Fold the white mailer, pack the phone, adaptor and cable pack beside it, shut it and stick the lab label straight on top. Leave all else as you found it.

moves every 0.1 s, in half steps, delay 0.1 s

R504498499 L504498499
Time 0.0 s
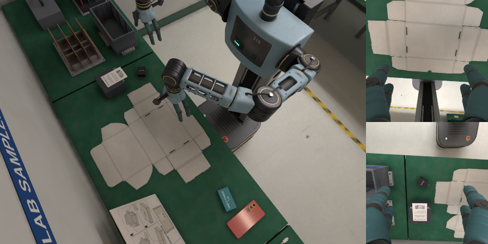C566 R464703449500600500561500421112t519434631i519566631m481566631r481434631e498652518 L495714363500600500439500579112t519566631i519434631m481434631r481566631e568669340

B504503498
B514509494
B527517489
B537523485
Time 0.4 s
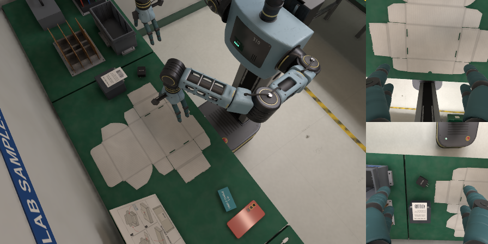C566 R463703448500600499560499420112t519434631i519566631m481566631r481434631e498652515 L493713361500600499440500580112t519566631i519434631m481434631r481566631e566669338

B541525483
L499502496 B538523484
B529518487
B516510493
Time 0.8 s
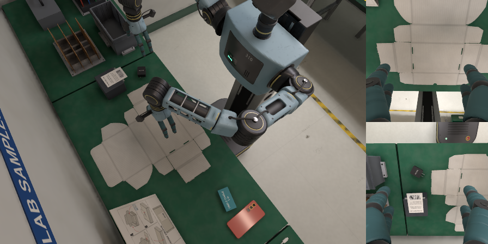C566 R455703433500600501557500418112t519434631i519566631m481566631r481434631e494651502 L481715344501600501443500582112t519566631i519434631m481434631r481566631e554669321

R509496514
hold
hold
hold
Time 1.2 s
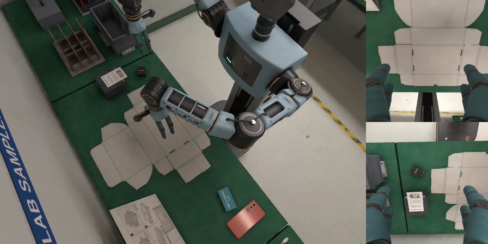C566 R455702434500600499556500417112t519434631i519566631m481566631r481434631e494652500 L481713345500600500444500583112t519566631i519434631m481434631r481566631e552669317

hold
hold
hold
hold
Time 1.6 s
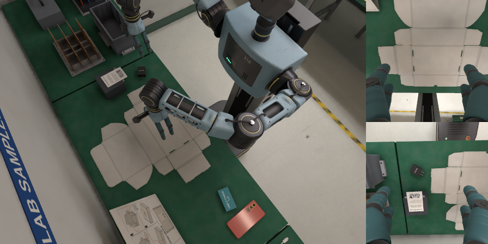C566 R454703433500600500556500417112t519434631i519566631m481566631r481434631e493652499 L480714344500600500444500583112t519566631i519434631m481434631r481566631e551669317

hold
hold
hold
R494518491489498505500t500512500i500488500m500488500r500512500 L508512498500474500500t500488500i500512500m500512500r500488500
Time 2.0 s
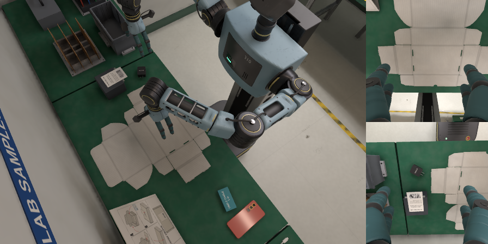C566 R455703433500600500556500417112t519434631i519566631m481566631r481434631e494652499 L480714344500600500444500583112t519566631i519434631m481434631r481566631e551669317

R485538487477496507500 L512524499500446500500
R478554483468496511500t500511500i500489500m500489500r500511500 L516532498500426500500t500489500i500511500m500511500r500489500
R475560479464496512500t500510499i500490499m500490499r500510499 L516536498500418500500t500489499i500510499m500510499r500490499
R474562477464496512500t500511500i500490500m500490500r500510500 L516538498500416500500t500489500i500511500m500511500r500489500
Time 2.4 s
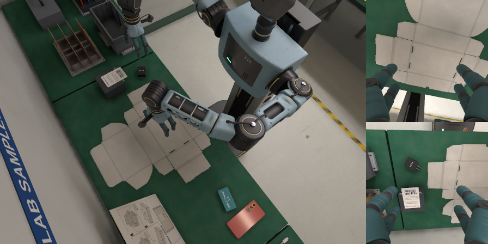C566 R451709431496599488558492419091t519447631i519554632m481554632r481446632e493658502 L481718344500600500422500563091t519553631i519446631m481446631r481554631e552670316

R474562477462494513500t500511500i500489500m500489500r500511500 L516538498500416500500t500489500i500511500m500511500r500489500
R474562477462494513500t500512500i500489500m500489500r500511500 L518538498500418500500t500488500i500512500m500512500r500488500
R474562477462494515500t500511500i500489500m500489500r500511500 L518536498500418500500t500488500i500511500m500511500r500489500
R476562477464496514500t500512500i500489500m500489500r500511500 L518536498500416500500t500488500i500511500m500511500r500489500
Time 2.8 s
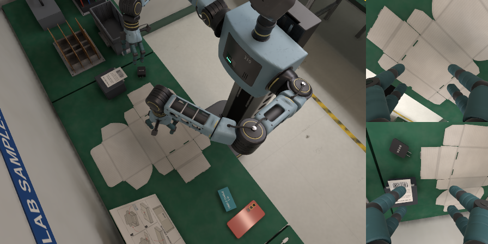C566 R446720426491594467561479424064t519461631i519541631m481541631r481459631e493674508 L484725344500600500402500520063t519538631i519459631m481459631r481541631e554672313

R476562477464496514500t500505500i500489500m500489500r500511500 L518536498500416500500t500495500i500511500m500511500r500489500
R476562475464496512500t500505500i500495500m500495500r500505500 L520538498500416500500t500496500i500505500m500505500r500495500
R476562475465496510500i500495500m500495500r500505500 L520536499500416500500i500505500m500505500r500495500
R475562471469496507500t500507499i500491498m500491498r500509498 L518536500500416500500t500493498i500508498m500508498r500492498
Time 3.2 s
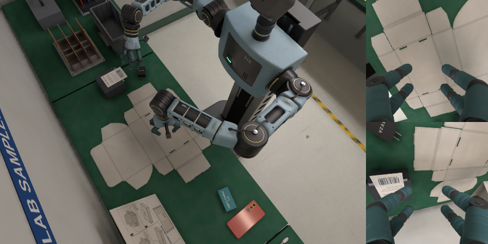C566 R442730422486584448565468431045t519470631i519531632m481531632r481469632e496695510 L486731344500600500404500472045t519530631i519469631m481469631r481531631e556674311

R476560467472496504500t500501499i500498499m500498499r500502499 L518536500500416500500t500499500i500501500m500501500r500499500
R479554460477496499500r500501500 L518538500500416500500i500501500m500501500r500499500
R482550455482496492500t500498501i500502501m500502501 L518538500502418500500
R484544448489496486500t500499501 L518536498500418500500i500499500m500499500
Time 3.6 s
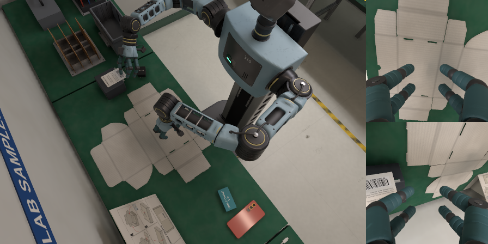C566 R437740416487575435567459438040t519472630i519528631m481528631r481472631e497704508 L489737344500600499428500430040t519528631i519472631m481472631r481528631e557676309

R489540441495496479500 L518536498500416500500e505506495
R493534434502494473500 L518536498500416500500
R497528431509494469500 L518536500500416500500
R500522428513492466500 L518536500500416500500
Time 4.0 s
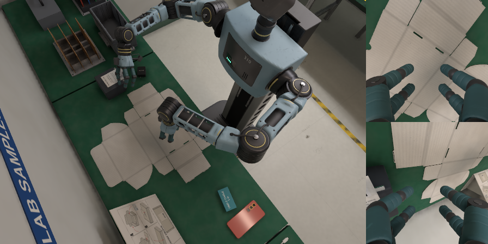C566 R435747406499574433563448442041t519471631i519528631m481528631r481472631e491713499 L491743344500600499469500405041t519528631i519471631m481471631r481528631e558678308

R502518428517494465500 L518536498500416500500
R502514428519494465500 L520536499500416502500
R502514430520494463500 L520536499500416502500
R502514430520492463500 L520536499500416500500
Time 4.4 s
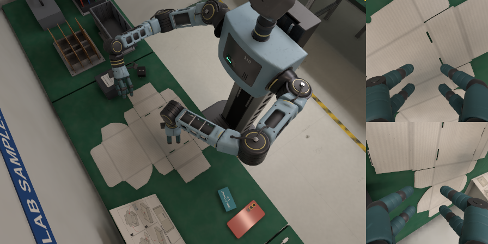C566 R435750395517578440553442439041t519471631i519528631m481528631r481472631e483718481 L494750343500600499517499401041t519528631i519471631m481471631r481528631e560679307

R505514433519492465500 L516534500502422500500
R505508452513494476500 L512524499502444500500
hold
L506504501
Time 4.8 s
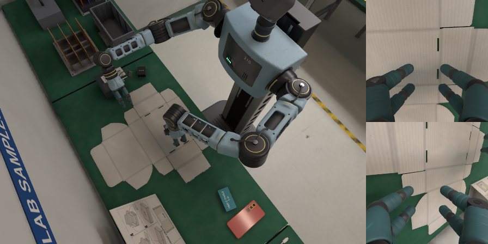C566 R436753385535579449545438436041t519471631i519528631m481528631r481472631e477716462 L496755343500600500554500416041t519528631i519471631m481471631r481528631e561682306

hold
hold
hold
hold
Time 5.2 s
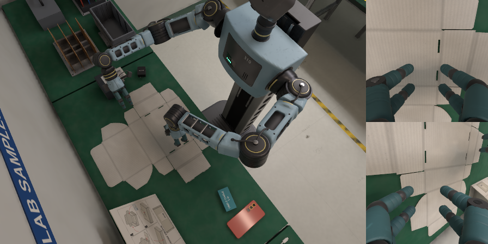C566 R436753385535579449545438435041t519471631i519528631m481528631r481472631e477716460 L497755344500600500556500417041t519528631i519471631m481471631r481528631e561682306

hold
R506496499 L504498499
hold
L504498499
hold
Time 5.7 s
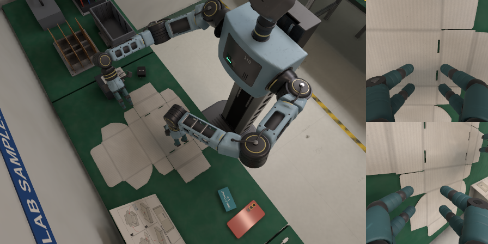C566 R436752384535579449545438435041t519471631i519528631m481528631r481472631e477716460 L497755343500600500556500417041t519528631i519471631m481471631r481528631e561682306

hold
R504530501
R504560501
R504578501
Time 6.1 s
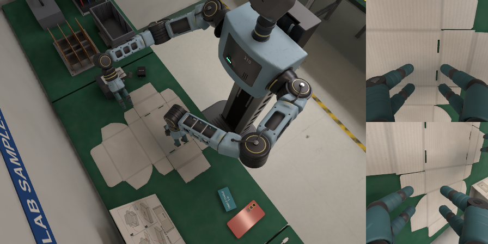C566 R436755384535579449545438435041t519471631i519528631m481528631r481472631e477716460 L497755343500600500556500417041t519528631i519471631m481471631r481528631e561682306

R502576502
R504560499
R506546499
R509526494
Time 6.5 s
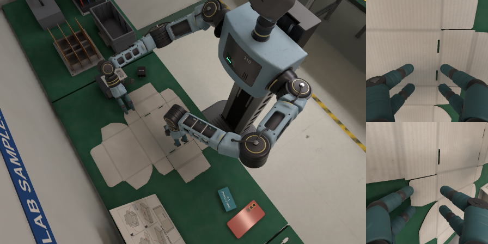C566 R436767384535578449544438435041t519471631i519528631m481528631r481472631e479719458 L497755343500600500556500417041t519528631i519471631m481471631r481528631e561682306

R511512487
R512502483
R516500480
R519500475r500499500
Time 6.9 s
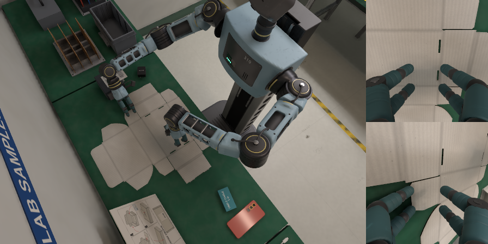C566 R437769382535579449545438435040t519472631i519528631m481528631r481472631e479721457 L497755343500600500556500417041t519528631i519471631m481471631r481528631e561682306

R524500472t500499500
R525500468
R527500465
R527500465
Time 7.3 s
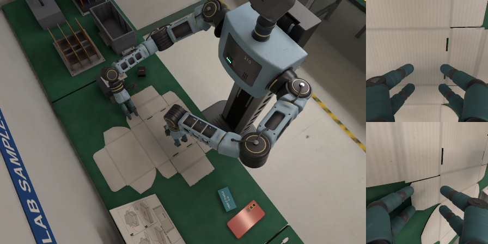C566 R441769378535579449545439435040t519472631i519528631m481528631r481472631e480721456 L497755343500600500556500417041t519528631i519471631m481471631r481528631e561682306

R527500467t500499500
R521500477
hold
hold
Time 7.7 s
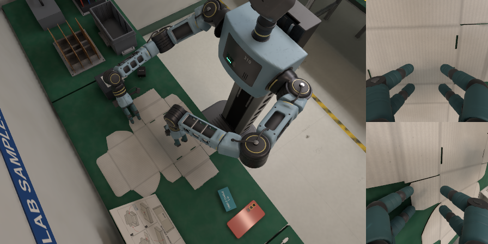C566 R444769373535579449545439435041t519472631i519528631m481528631r481472631e481722454 L497755343500600500556500417041t519528631i519471631m481471631r481528631e561682306

hold
hold
R501488504500496500500 L509536502500496500500
R498482509500494500500 L515570503500494500500
R498490509500494500500 L517588504500494500500
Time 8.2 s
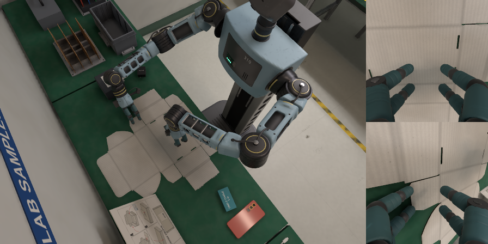C566 R444769373535579450545439435041t519471631i519528631m481528631r481472631e481723454 L497756343500600500556500417041t519528631i519471631m481471631r481528631e561682306

R499508504 L515584505498494500500
R502514500t500501500 L511568504e494528508
R505510497 L509552502e494520508
R509504494 L504532501500500502500
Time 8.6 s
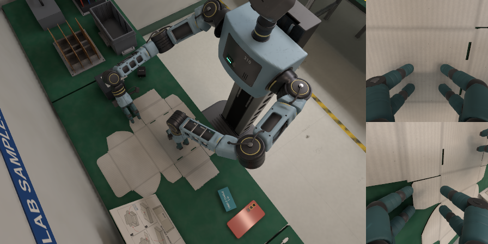C566 R444769374537579451547439436041t519471631i519528631m481528631r481472631e480722453 L499770344501600500559499419041t519528631i519471631m481471631r481528631e560689306

R510502490
R509500488 Lr500501500
R508498488t500499500
R508492490
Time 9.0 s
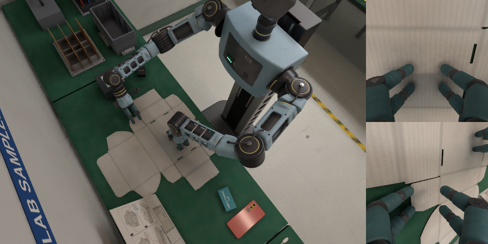C566 R445769373536579451547439436041t519472631i519528631m481528631r481472631e481722452 L499772344500600499559500420041t519529631i519472630m481472631r481528631e560689307

R508486490 Lt500499500i500499501m500499501
R508480490t500501500
R508474488t500502500i500498500m500498500e494490501
R511468485t500506499i500491498m500491498r500509498
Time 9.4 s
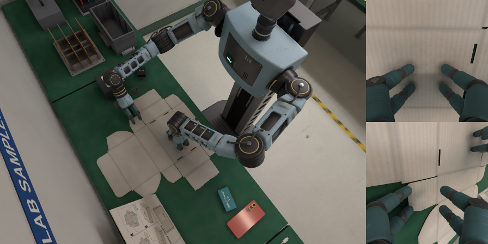C566 R445768372536579451547439436044t519468631i519528631m481528631r481468631e481722452 L499772344500600500559500420041t519529631i519472630m481472631r481529631e560689307

R512464483t500508499i500490498m500490498r500511498 Lt500498501i500498502
R516460480 Lt500499500i500500501m500500501r500499500
R519460473 Lt500496499i500506499m500506499r500493499
R525460468 Lt500492499i500511498m500511498r500488498
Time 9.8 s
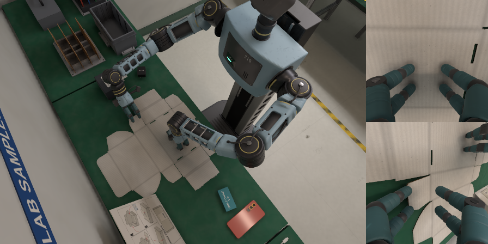C566 R446762371536580451547440435034t519469631i519520630m481520630r481470631e479720453 L499772344500600500559500419041t519530631i519473631m481473631r481529631e560689307

R530462460t500508499r500511498 Lt500492499i500510498m500510498
R536468453 Li500508499m500507499r500492499
R541476446495500497500t500502500i500503500m500503500r500505500 Lt500497500i500502500m500499500r500499500
R542486443495500495500t500497501i500504500m500504500r500499501 Lt500499501i500497501m500496501r500504501
